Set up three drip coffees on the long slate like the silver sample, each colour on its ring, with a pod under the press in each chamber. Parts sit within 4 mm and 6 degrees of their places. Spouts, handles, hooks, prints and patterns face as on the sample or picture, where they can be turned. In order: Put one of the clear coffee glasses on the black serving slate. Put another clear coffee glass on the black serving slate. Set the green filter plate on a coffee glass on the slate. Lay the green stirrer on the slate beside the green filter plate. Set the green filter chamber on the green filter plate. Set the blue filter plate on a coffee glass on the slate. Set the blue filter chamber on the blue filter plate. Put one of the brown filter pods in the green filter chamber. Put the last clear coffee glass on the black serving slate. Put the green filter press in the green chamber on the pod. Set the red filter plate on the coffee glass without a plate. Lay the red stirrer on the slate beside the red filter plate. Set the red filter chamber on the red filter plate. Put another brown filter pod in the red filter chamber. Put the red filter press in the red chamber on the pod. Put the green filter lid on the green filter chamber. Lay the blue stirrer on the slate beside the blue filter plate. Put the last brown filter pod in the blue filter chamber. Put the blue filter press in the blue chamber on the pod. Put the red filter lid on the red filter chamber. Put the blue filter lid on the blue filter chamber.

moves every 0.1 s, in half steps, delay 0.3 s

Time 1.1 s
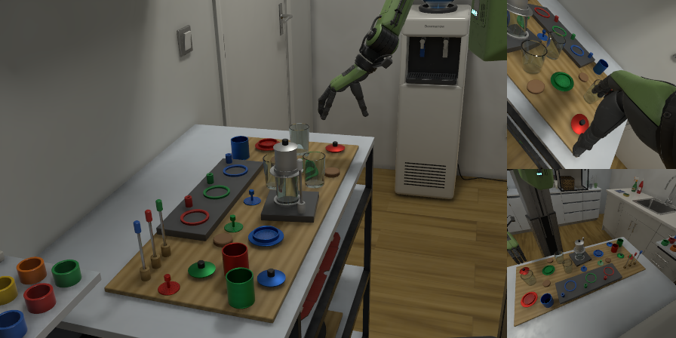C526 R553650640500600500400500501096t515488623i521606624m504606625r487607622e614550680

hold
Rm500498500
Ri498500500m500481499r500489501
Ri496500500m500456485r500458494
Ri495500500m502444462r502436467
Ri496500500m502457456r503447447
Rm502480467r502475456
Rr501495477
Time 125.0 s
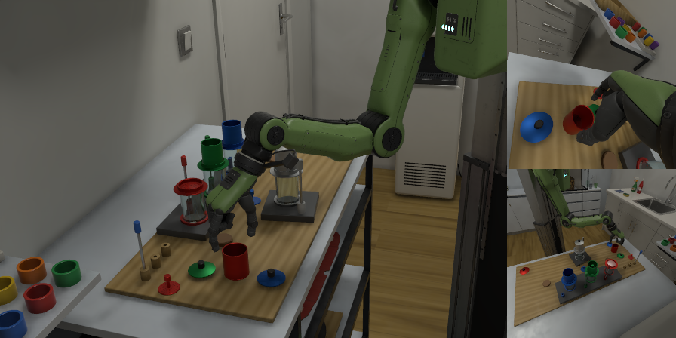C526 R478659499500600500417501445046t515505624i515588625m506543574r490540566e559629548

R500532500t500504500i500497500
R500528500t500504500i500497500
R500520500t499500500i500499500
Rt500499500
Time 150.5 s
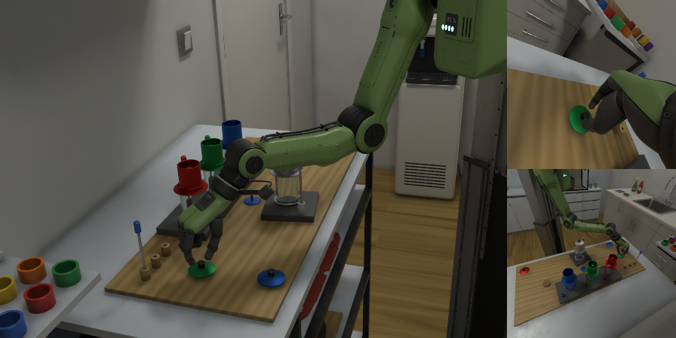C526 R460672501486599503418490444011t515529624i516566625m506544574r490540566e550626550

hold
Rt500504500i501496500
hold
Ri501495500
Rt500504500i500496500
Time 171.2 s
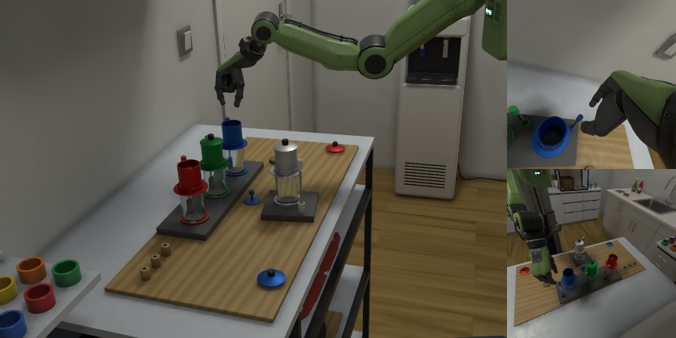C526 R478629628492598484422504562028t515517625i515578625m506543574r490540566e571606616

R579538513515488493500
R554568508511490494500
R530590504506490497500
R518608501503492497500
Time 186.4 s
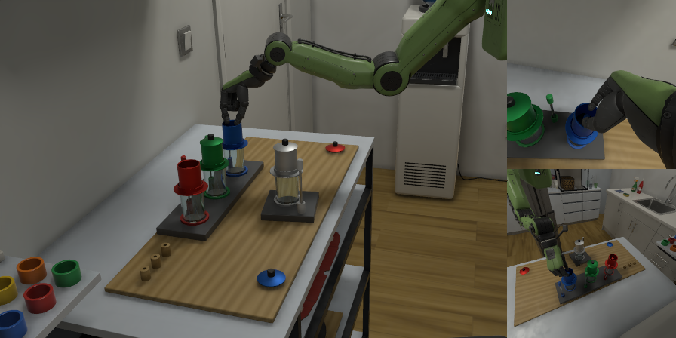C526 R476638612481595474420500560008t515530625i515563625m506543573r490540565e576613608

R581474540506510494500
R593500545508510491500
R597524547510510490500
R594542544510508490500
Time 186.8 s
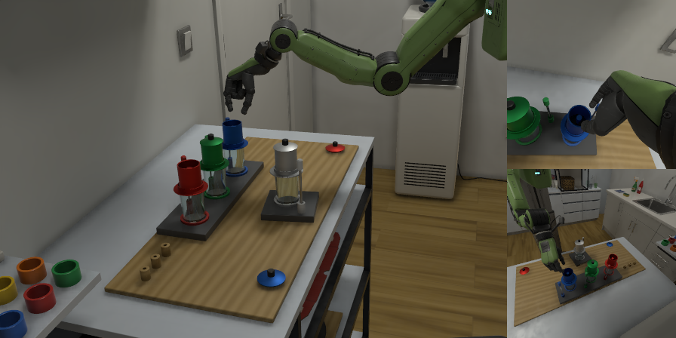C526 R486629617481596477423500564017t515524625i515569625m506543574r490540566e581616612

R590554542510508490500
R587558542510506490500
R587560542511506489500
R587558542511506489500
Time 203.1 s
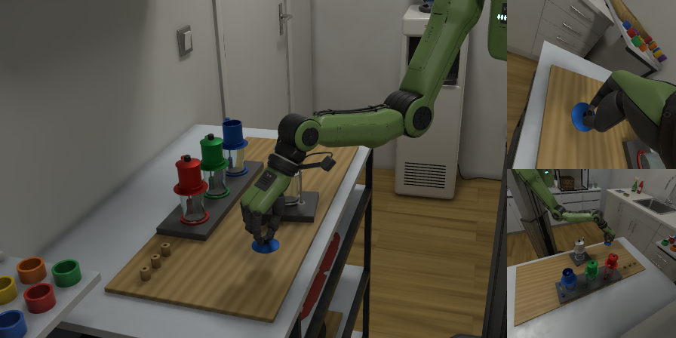C526 R493660508493599508422499437003t515533624i516558625m506544567r490541558e576622558

R480450604500536500500
R480452604500538500500
R482454602501538499500
R483454598501538499500
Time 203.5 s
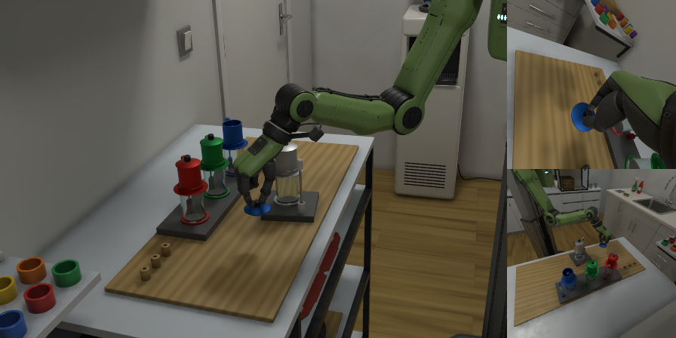C526 R489650529495600509410499457003t515533624i516558625m506544565r490542558e573624571

R483456595503538500500
R484458591501538501500
R483458587500538500500
R484460582500540500500
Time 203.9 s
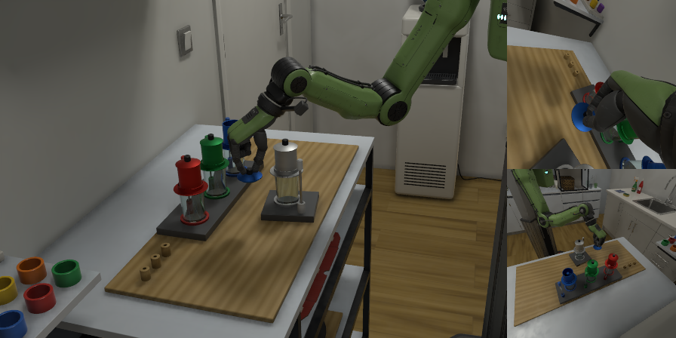C526 R486640551499599510401500487003t515533624i516558625m506544565r490542558e569622584

R486462581500540500500
R486470581501538499500
R486476581501538499500
R487482579501538499500
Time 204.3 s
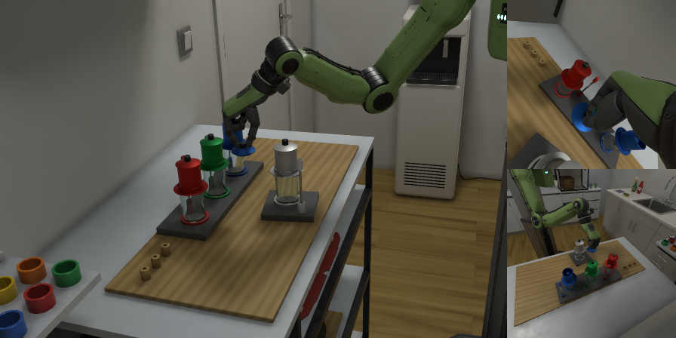C526 R483633566501600510401500511003t515533624i516558625m506544565r490542558e563617594

R489484578501538501500
R487486577501538501500
R487488577500540500500
R488490575500540500500
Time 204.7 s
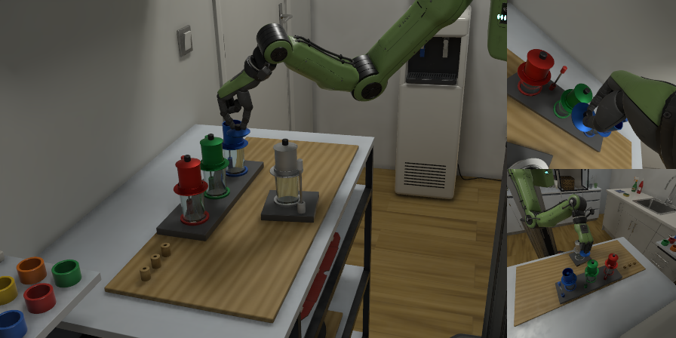C526 R480628584504599509409500541003t515533624i516558625m506544565r490542558e559612602

R488494575500538500500
R488500572500534500500
R491508567501530499500
R494516555500526500500
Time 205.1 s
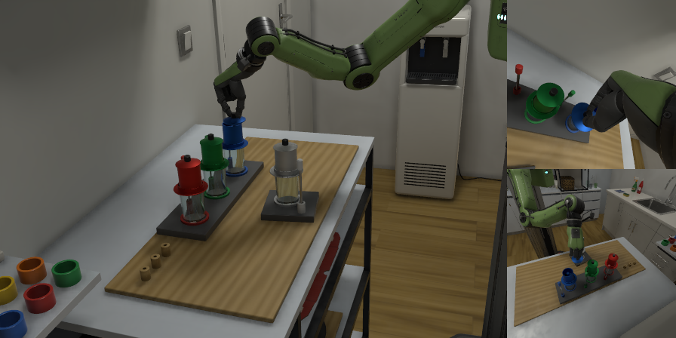C526 R477627597506599508421500562003t515533624i516558625m506544565r490542558e556606608

R495518543501520501500
R496518530501512501500
R499512518500506500500
hold
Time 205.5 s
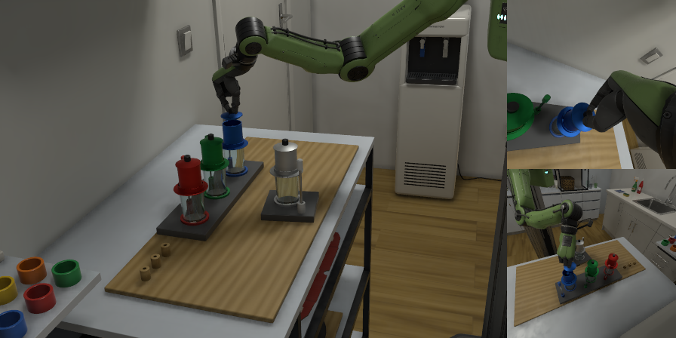C526 R475630609508599507435500576003t515533624i516558625m506544565r490542558e555603611

hold
hold
hold
R500504500
R500508500
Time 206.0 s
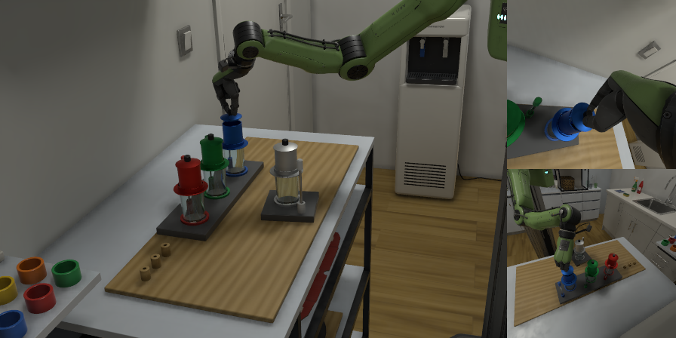C526 R475631611508599507437500577003t515533624i516558625m506544565r490542558e555603612

R501512499
R501512499500498500500
R501512499
R500510500
R500508500
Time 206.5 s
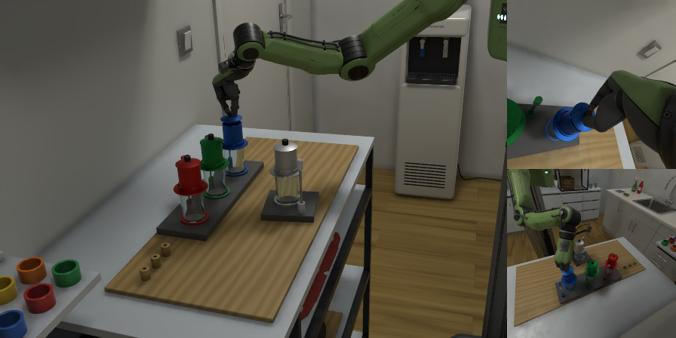C526 R475633611508599506437500577003t515533624i516558625m506544565r490542558e556604612

R499506499500498500500t501505499i501495499
Rt500502500i500498500
Rt500499500i500501500
Rt500498500i500502500
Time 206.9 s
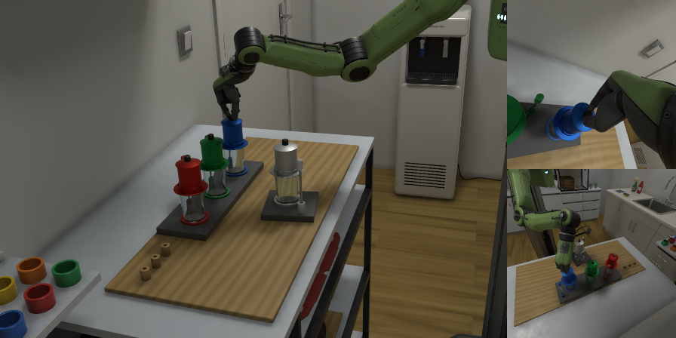C526 R475635611508599507436500577003t515533624i516558625m506544565r490542558e556604612

Rt500497499i500503499
Rt500496500i499504500
Rt500494500i499508500m500499503r500499504
Rt500496500m500498504r500499505
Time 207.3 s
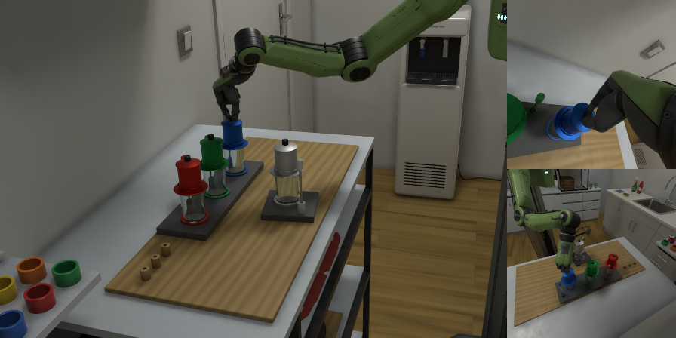C526 R475635611508599507435500576006t515531625i516560626m506544565r490542558e556604612

Rm500500507r500498506
Rm500500505r500499505
R500498500m500501504
R500486500500502500500
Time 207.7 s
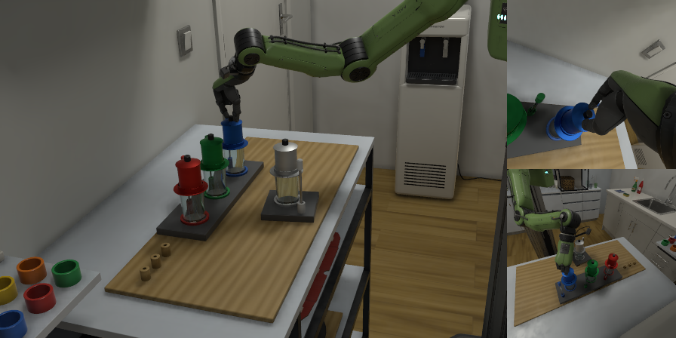C526 R475635611508599507435500576014t515526624i515568626m506543569r490541562e556604612

R500474497t500496501i500503500m500500502r500500501
R504464487503492503500t500487501i500512500m500500502
R510460476506482506500t500483500i500516500
R515462470509474508500
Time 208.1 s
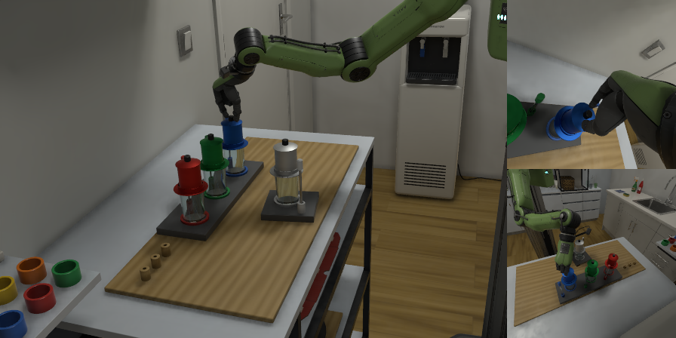C526 R475634611508599507436500577015t515526624i515568626m506543572r490540565e556604612

R515466467510470510500
R516472469510468510500
R516474469510470513500
R517478471510470515500
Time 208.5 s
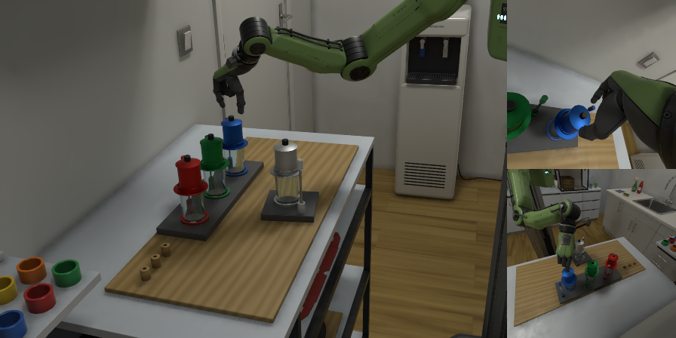C526 R477625605501599513424493565040t515509624i515584626m506543574r490540566e558605615

R518478473509470517500
R521480476509472517500
R524482478507472518500
R527488481509472520500
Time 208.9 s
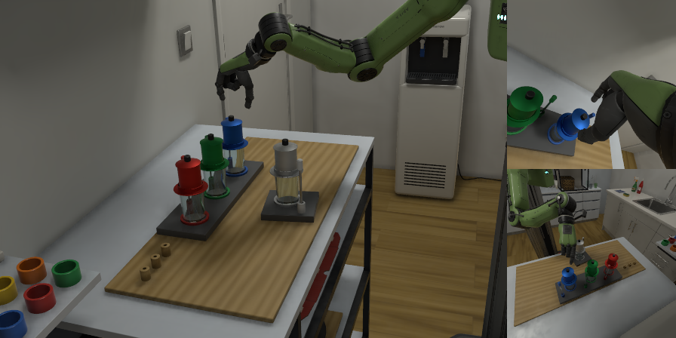C526 R480620600487597519414480546041t515508624i515585626m506543574r490540566e564607620

R531490485506474520500
R537492491505476518500
R544494498503480517500
R554500510502490510500
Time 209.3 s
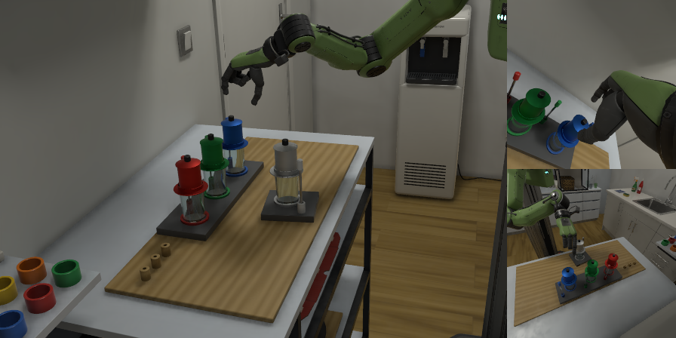C526 R484617597472594521410467529041t515508624i515585626m506543574r490540566e571605630

R558506523500504503500
R553514532499514499500
R543518533500516497500
R529518528500512497500
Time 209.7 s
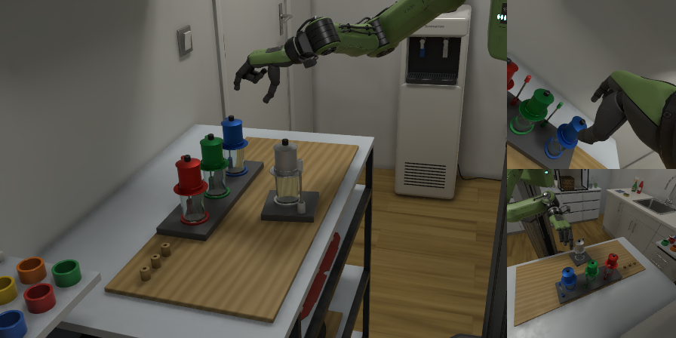C526 R494616598461590519411458519041t515508624i515585626m506543574r490540566e578592646

R519514518500508497500
R509508508
hold
hold
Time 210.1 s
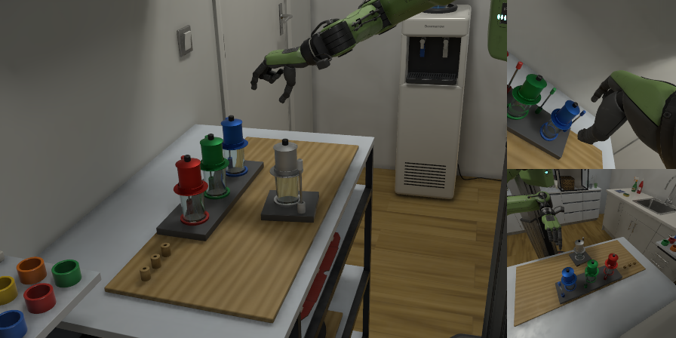C526 R502619604464591522413459527041t515508624i515585626m506543574r490540566e579583652

R500500500
hold
hold
hold
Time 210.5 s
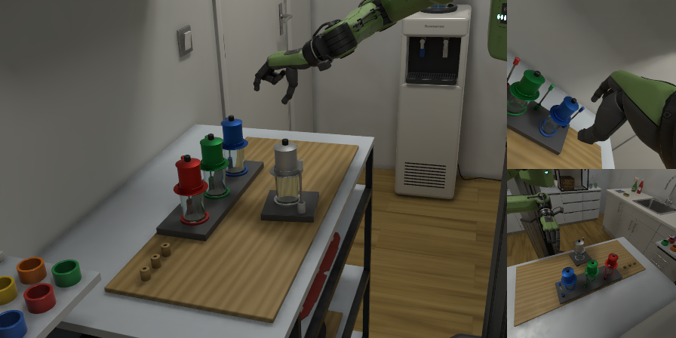C526 R502620605465591522413459528041t515508624i515585626m506543574r490540566e579583652

R500500500500500500500
hold
hold
hold
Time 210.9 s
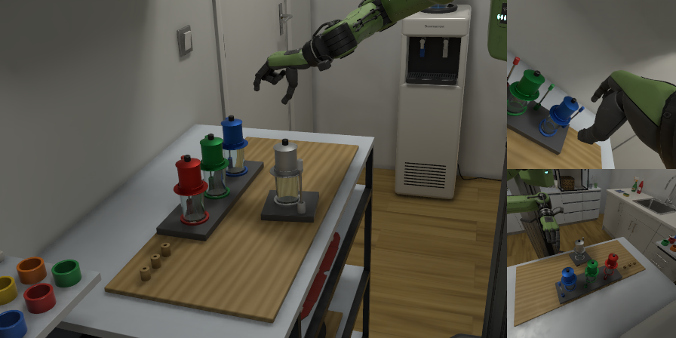C526 R502620605465591522413459528041t515508624i515585626m506543574r490540566e579583652

hold
hold
hold
hold
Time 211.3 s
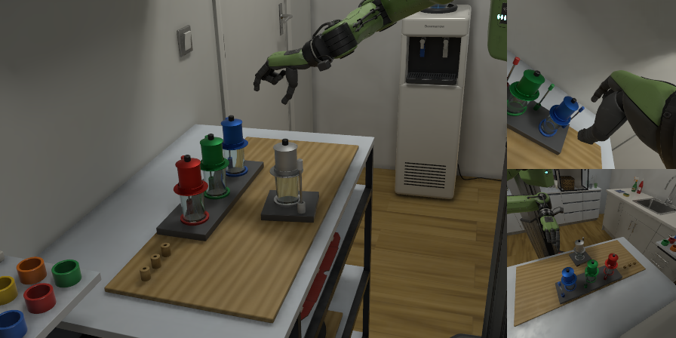C526 R502620605465591522413459528041t515508624i515585626m506543574r490540566e579583652

done
